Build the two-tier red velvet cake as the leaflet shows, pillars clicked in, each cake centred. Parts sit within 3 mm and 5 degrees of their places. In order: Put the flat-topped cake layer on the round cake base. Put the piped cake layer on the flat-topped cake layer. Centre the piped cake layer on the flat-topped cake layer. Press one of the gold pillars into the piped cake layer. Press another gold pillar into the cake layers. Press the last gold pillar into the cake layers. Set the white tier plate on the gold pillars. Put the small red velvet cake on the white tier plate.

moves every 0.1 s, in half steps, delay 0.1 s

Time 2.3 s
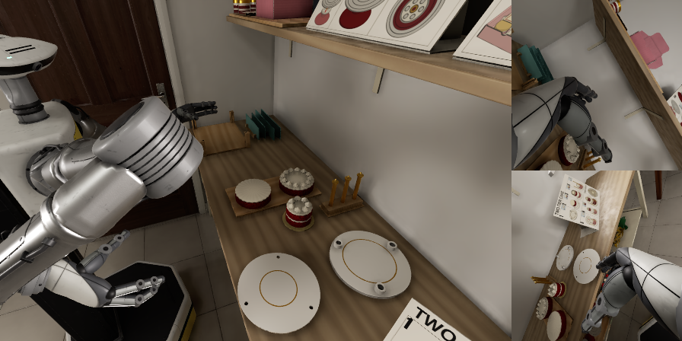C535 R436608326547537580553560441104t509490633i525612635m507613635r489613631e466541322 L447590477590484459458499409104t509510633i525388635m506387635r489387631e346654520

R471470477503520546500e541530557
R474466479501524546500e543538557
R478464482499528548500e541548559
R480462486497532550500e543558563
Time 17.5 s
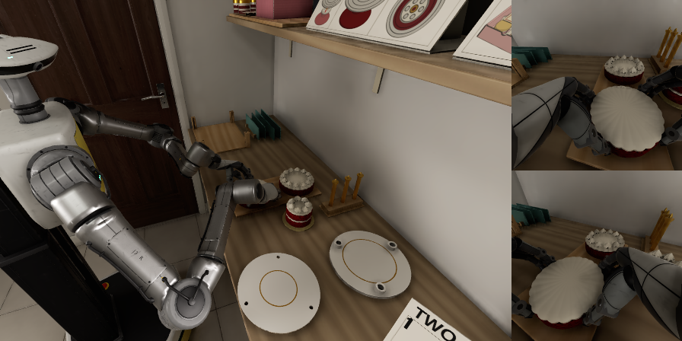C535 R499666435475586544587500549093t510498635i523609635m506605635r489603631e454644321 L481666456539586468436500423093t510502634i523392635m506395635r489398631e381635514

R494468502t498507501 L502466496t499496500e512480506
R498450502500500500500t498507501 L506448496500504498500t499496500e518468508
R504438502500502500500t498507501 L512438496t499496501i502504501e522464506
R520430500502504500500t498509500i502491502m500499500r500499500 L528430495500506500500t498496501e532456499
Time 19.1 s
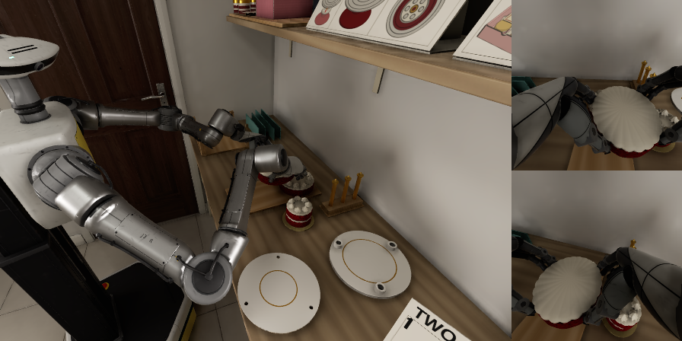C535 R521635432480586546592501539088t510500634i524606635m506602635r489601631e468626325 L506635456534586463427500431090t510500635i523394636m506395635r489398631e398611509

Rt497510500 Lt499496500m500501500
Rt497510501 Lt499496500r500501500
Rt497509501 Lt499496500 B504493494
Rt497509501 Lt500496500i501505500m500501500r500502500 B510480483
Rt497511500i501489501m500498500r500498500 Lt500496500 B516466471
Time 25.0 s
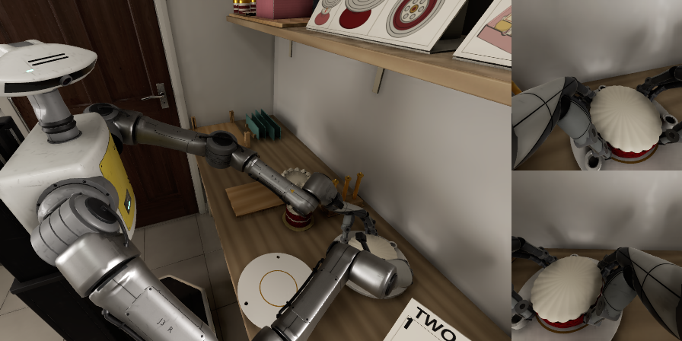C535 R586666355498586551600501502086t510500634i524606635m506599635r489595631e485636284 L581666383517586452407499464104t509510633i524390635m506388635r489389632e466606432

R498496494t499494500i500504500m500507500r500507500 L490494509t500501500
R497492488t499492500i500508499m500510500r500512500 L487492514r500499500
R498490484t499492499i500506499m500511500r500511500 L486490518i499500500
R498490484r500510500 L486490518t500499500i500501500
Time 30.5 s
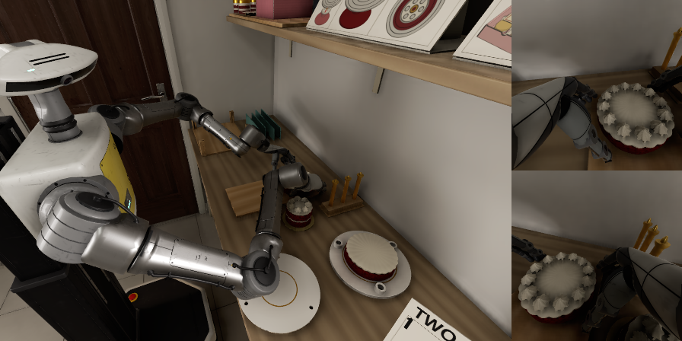C535 R545666446487589543596500528104t509490633i525613634m506613635r489613631e493641336 L528666480527589464419500441104t509510633i525387634m506387635r489387631e415602520

hold
hold
R494498508t501504501i500495501m500498500r500498500 L507498488t501495501i500505501m500502500r500502500
R491496519t501507501i500491501m500495500r500495500 L515498477498498501500t501492501i500508501m500505500r500506500
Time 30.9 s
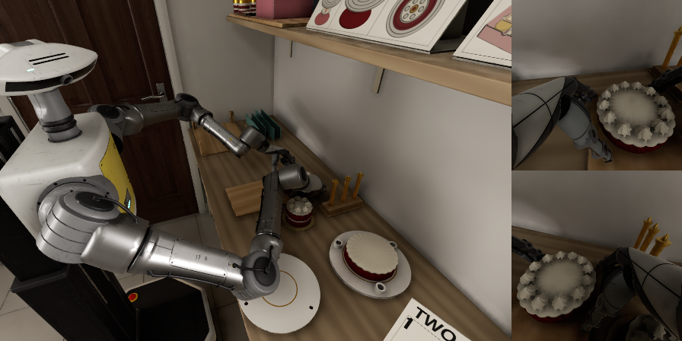C535 R545666447487589544596500528104t509491633i524612635m506612635r489613632e494641336 L529666479527589464419500441104t509509633i525389635m506388635r489387631e415603520

R492496523t502510501i500489501m500492500r500492500 L516496475t502489501i500511501m500509500r500509500
R493496521t502510500i500495500m500490500r500490500 L513496480500500500500t501495500i500503500m500510500r500510500
R492496515t500503500i501501500m500495500r500496500 L507496486t500499500m500499500r500505500
Rt500497500m500495500r500496500 L503496487t500495501i502504501m500498500r500503500
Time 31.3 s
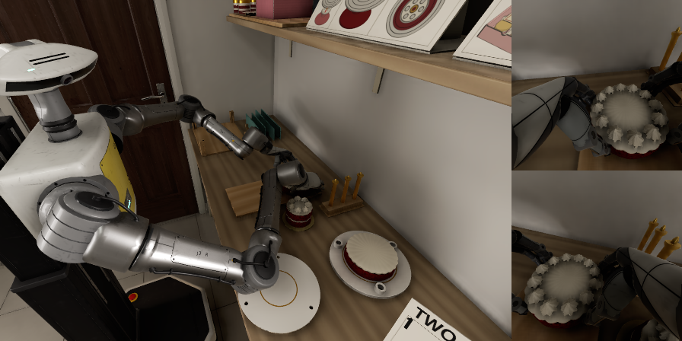C535 R544666450488589543596500528089t510500634i522607634m506602635r489603631e493640340 L532666476527589464420500440092t510503633i522392634m506397635r489398631e418604518

Rt500502500i503495501m501500500r500495500 Lt500491501i503509502m500498500
Rt500508501i503490502m500499500 Lt500488501i503511502m500502500
Rt501514501i503488502m500499500 Lt499489501
R495494503t501514501i503488502m500498500 L500494492t499490501i503510502
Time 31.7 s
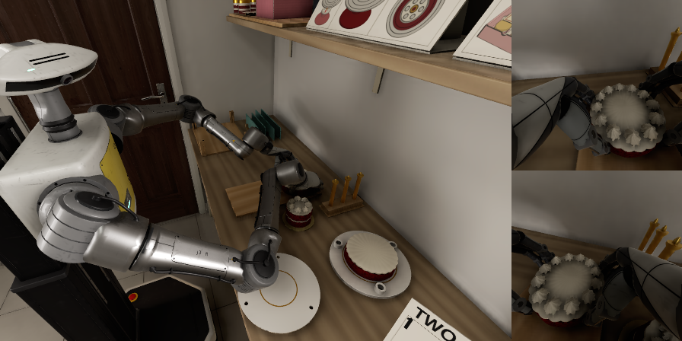C535 R544666451488589543596500527090t510499634i522608634m507601635r489598631e493640340 L532666476527589464420500439090t510500634i523392635m506395635r489399631e419604518

R495478503t500513501 L500478492t498491501e506482500
R494456502t500512501i502488502 L500458494t498492501
R494432500t500511501 L502434491t497492501
R496416499500500500500t500510501 L501416489500504500500t497492500i502510502
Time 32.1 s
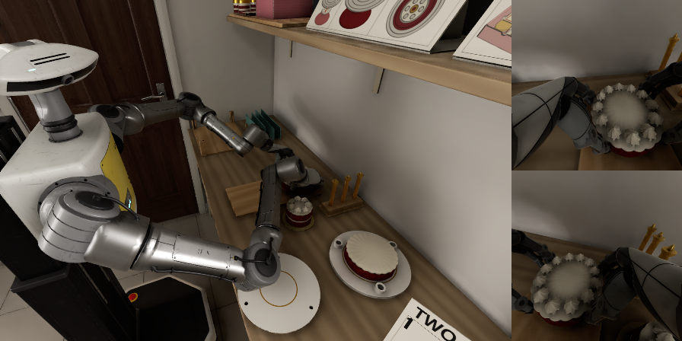C535 R544659450488589543596500527086t510501634i523608634m507600635r489598631e495638340 L532659476527589464420500439089t510500634i523393635m506395635r489399631e419598519

R500402492t500510500i502488502e528452505 L506402484t497492500e511436501
R504398482500500500500t500510500e531448498 L510396475500506500500t497492500e518434497
R512398468502500499500t500510501e529450486 L518398458t497491500i502510501m500502500r500501500e528440488
R519404454502500499500t500510501 L525404446500506500500t497491500e540448479
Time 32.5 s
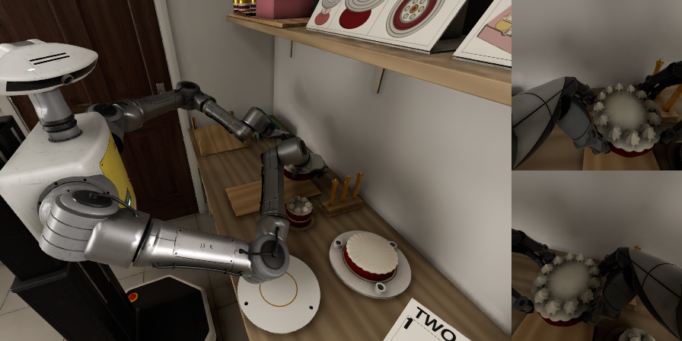C535 R546639447489589543597500525085t511502634i523607635m507600635r489598631e501628339 L534639472527589463419500441088t510499634i524394635m506396635r489399631e421586519

R527418437500502500500t500509501e516470483 L533418431500506500500t496491500i502510501e551458468
R532430425500502500500t500509501e521468455 L538432419500506500500t496491500e561468459
R533450416t500509500e520470437 L542448410500506500500t496492500e568478451
R540456410502502499500t500509500e515474432 L545458405t496492500e570484446
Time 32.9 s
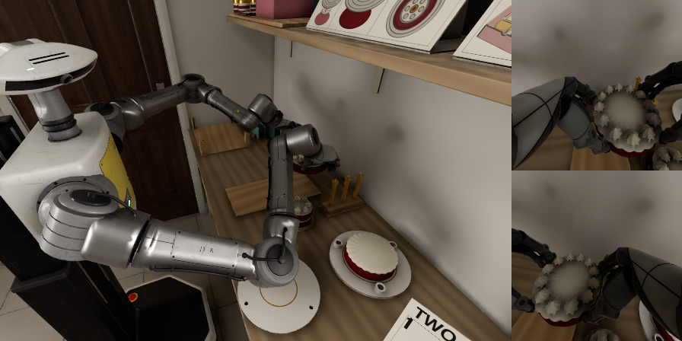C535 R553626432490589544597500523084t511502635i523606635m507600635r489598631e505622329 L542626457525589462417499444085t511498634i524396635m506397635r489400631e432578511

R542468408t500510500i501490501m500499500 L546468401499506498500t500489500i500509501m500502500r500503500e574490435
R539476407500502500500t500510500i501489501r500499500 L548476400t500489500i500509501e569496434
R539484407500504500500 L548484400499506498500t500489500i500510501m500502500r500503500e571500425
R541492406500504500500 L548490400t500489500m500502500r500502500e565504425
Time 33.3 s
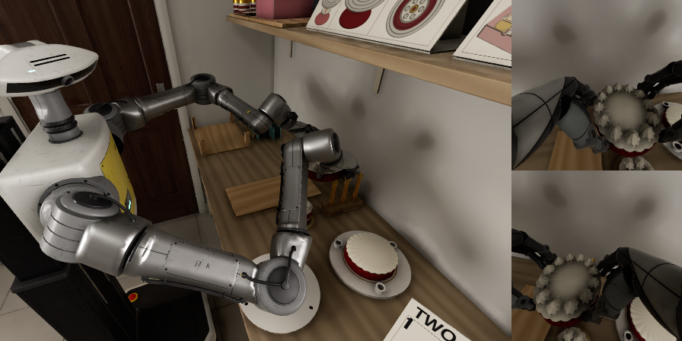C535 R562621412491589544598500520083t511503634i523605635m507599635r489597631e505619314 L552621438524589461416499446082t511495634i524397635m506399635r489402631e446576498

R541504406 L546504401501504498500t500489500i501511501m500502500r500502500e565512416
R542508408500504500500t501511500i500488501m500498500r500498500 L546508403501504498500t500489500m500502500r500502500e558514416
R540518409 L545520405499506498500t500489500m500502500r500502500e552522416
R538524411500504500500 L545524407t500492500m500501500e550524408
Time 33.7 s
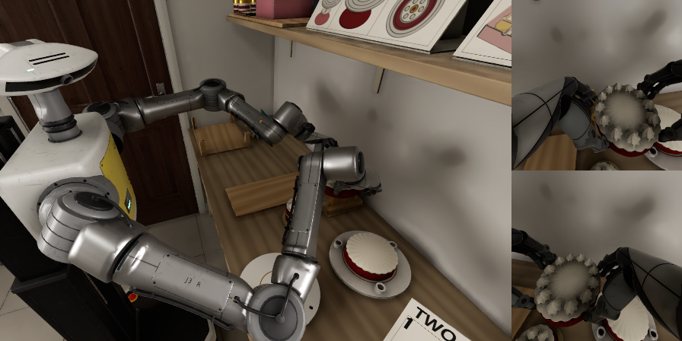C535 R571624392492589544598500518081t511503634i523604635m507597635r489596631e502619300 L562624418522589461414499449077t511493634i524398635m506401635r489405631e457578481

R537532413500504500500 L543532408499504498500t500495500i501507500e546530403
R537534415502504499500t501508501i501491501 L542534410499504496500t500498500i501505500m500499500e542532402
R537538415502504499500t501506501i501492501m500501500 L540538411499504496500t500499500m500498500e533534398
R536542418500504500500t501504501i501494501 L541542412499504496500t500499500i501504500e532538388
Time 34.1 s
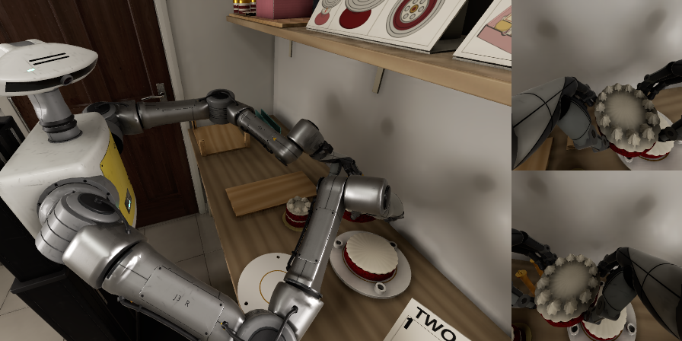C535 R580632373493589545599500515081t511503634i523604635m507597635r489595631e497621289 L571632399521589460412499452078t511494634i524400635m506401635r489405631e465584462

R534544420500504500500t501506500i501492501 L539546415499504498500t500499500e524540380
R530548428500504500500t501511500i501490501m500499500 L535550422t500499500i501503500e513542378
R521548447499504498500t501512500 L526550441501502496500
R510550468t502512500i501489501m500498500r500499500 L513550463501502496500t500499500i501502501m500499500e502534421
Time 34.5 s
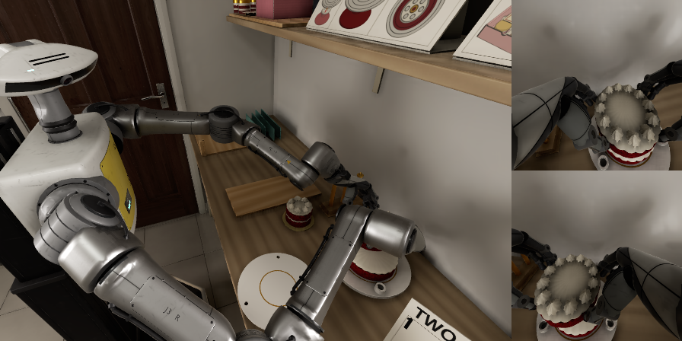C535 R587643357494589545599500512080t511504634i523604635m507597635r489595631e493623283 L579643384520589460411499454079t511495634i524400635m506400635r489405631e468591440

R501542489t501510500i500490501 L504544482499502496500e499520451
R498532501500502500500t501507500i500491501m499500500 L500532492e499512465
R495518503t501505501i500492501m500501500 L497516497t500499500i501502500e500508475
Rt501504501i501493501m500502500
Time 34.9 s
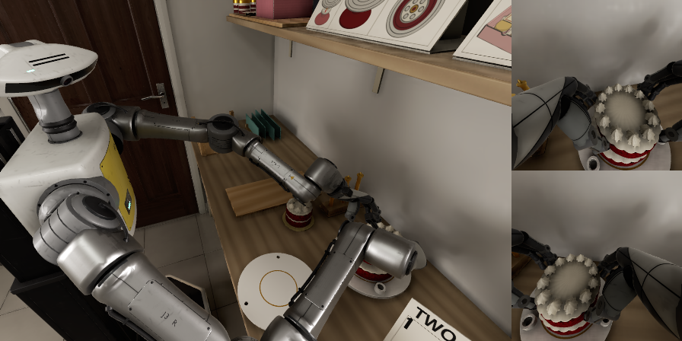C535 R588651355494589545599501511081t511503634i523604635m506596635r489595631e491626283 L580651382520589459411499455080t511496634i524400636m506399635r489405631e468593434

Rt501503501i501494501
Rt502505500i501493501 L493496498t500499500
Rt502511500i501491501m500499500
Rt502513500i501490501m500498500
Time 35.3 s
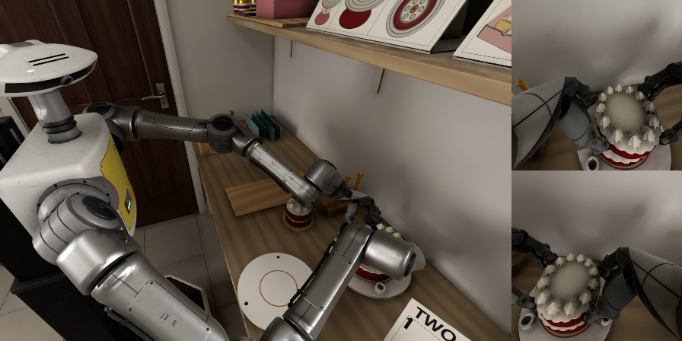C535 R587651355495589545599500511082t511503634i523603635m506598635r489595631e491626283 L580651382520589459411500455080t511496634i524400635m506399635r489405631e468593434

Ri501489501 L494498500500500500500
R494500510502500501500t502510501i501490501 L492502502501500502500
R493508514503500503500t502507501i500492501m500501500 L491506506501500504500e498502484
R493512512t502505501i500493501 L491512505e500502484
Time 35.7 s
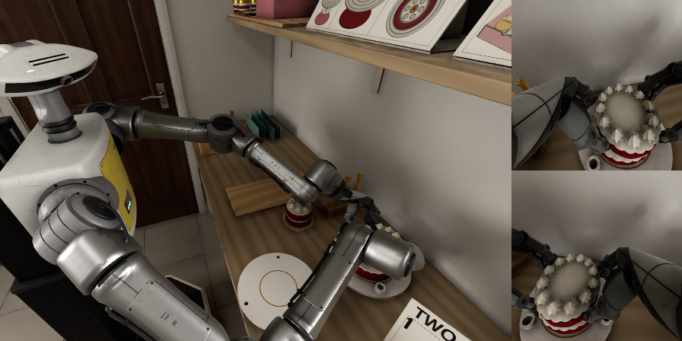C535 R587652356494589545599502511080t511504634i523603635m506596635r489595631e491627283 L580652383519590460411498455080t511496634i524400635m506399635r489405631e468593434

R494512510t502504500m500502500 L494512502e499504480
R495512505t502507500i501492501m500501500 L493512498
R495508505t502512500i501490501m500499500 L493508498t500499500
R495504505 L493504498
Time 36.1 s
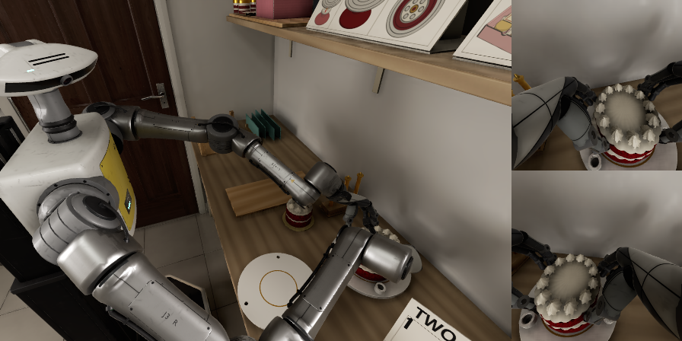C535 R587655356493589546599502511081t511503634i523603635m506598635r489595631e490628284 L580655383519590460411498455080t511496634i524400635m506399635r489405631e468593433

Rt502509501i500491501
Rt502506501i500492501
Rt502504501i500493501m500501500
Rt501503500i500495501
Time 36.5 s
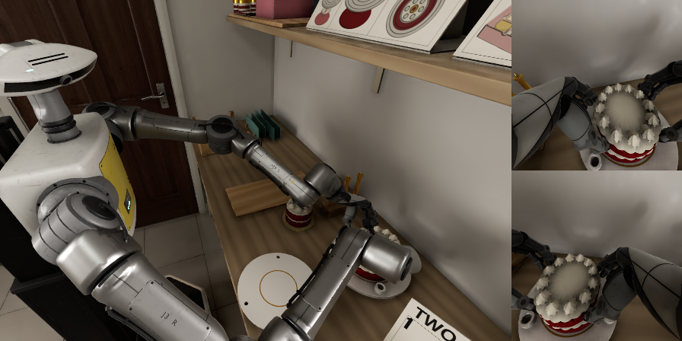C535 R587656356494589546599502511081t511503634i523603635m506597635r489595631e490628284 L580655383519590460411498455080t511496633i524400635m506399635r489405631e468593433

Rt501501500i500498500 Lt499503501i501498501m500497500r500496501
R495498503t500501500i500501500 L494496500t498509501i501492501m500492500r500488501
Rt500501500r500501500 Lt498513500i501491501m500489500r500486500
R496498501t500499500i500501500m500501500r500502500 L492496502t498511498r500488499
R498498499m500502500 L493496504i501495499r500492499
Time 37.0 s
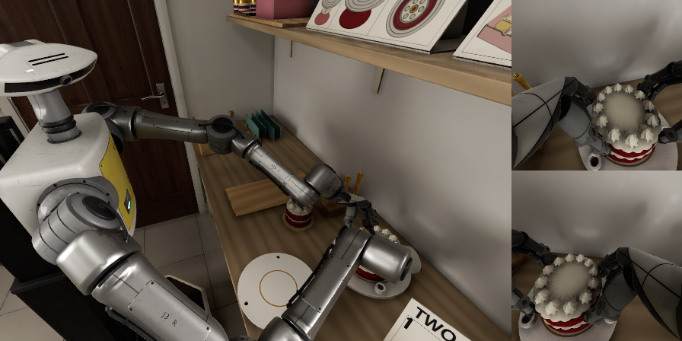C535 R587656356493589546599502511083t511502634i523606634m506597635r489595631e490629284 L580655383519590460411498455101t509507634i524390636m506390636r489393632e468593433

R497496497t499497500i501502500m500504500r500504500 L491496506t500502500i501495499
R498494492t499493500i501506501m500509500r500509500 L489494511i501495498
R498490486t498491500i502505501m500511500r500512500 L488492518i500499500
R499484482t499491499i501503500m500511500r500511500 L486486518i500501500
